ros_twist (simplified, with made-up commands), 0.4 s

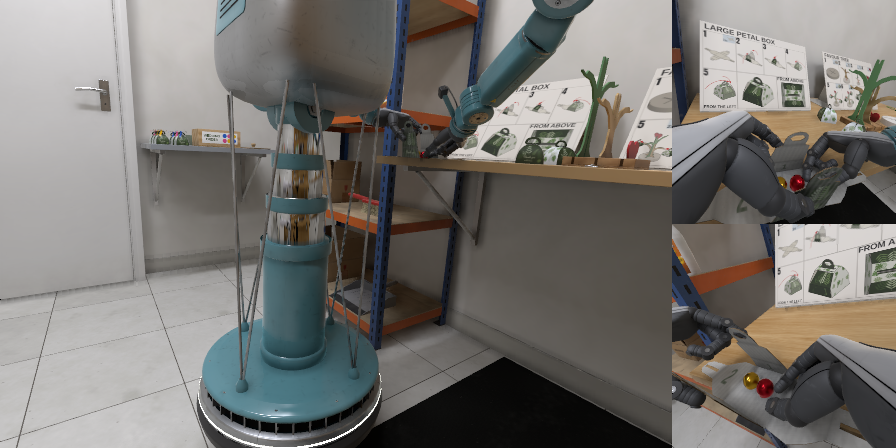R 399 -45 792, -16 79 -59, 99 14 -8, 2, tips 16 32 124, 17 56 124, 6 44 73. L 388 15 840, 1 -80 -61, -99 7 -11, 46, tips 15 -6 125, 15 -89 126, 6 -44 74. Base. Camera -379 -714 785, 56 80 -21, 83 -56 5

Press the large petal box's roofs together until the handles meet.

right_twist: {linear: {x: 0.000, y: 0.000, z: 0.002}, angular: {x: 0.00, y: 0.00, z: 0.00}}
right_gripper: {position: 0.005}
right_thumb: {thumb_x: 0.000, thumb_y: 0.000, thumb_z: 0.000}
right_index: {index_x: 0.000, index_y: 0.000, index_z: 0.000}
right_middle: {middle_x: 0.000, middle_y: 0.000, middle_z: 0.000}
left_twist: {linear: {x: 0.031, y: -0.002, z: 0.013}, angular: {x: -0.10, y: 0.24, z: -0.04}}
left_gripper: {position: 0.000}
left_thumb: {thumb_x: 0.005, thumb_y: -0.085, thumb_z: -0.020}
left_index: {index_x: 0.007, index_y: 0.090, index_z: -0.020}
left_middle: {middle_x: 0.000, middle_y: 0.000, middle_z: -0.011}
cmd_vel: {linear: {x: 0.000, y: 0.000}, angular: {z: 0.000}}
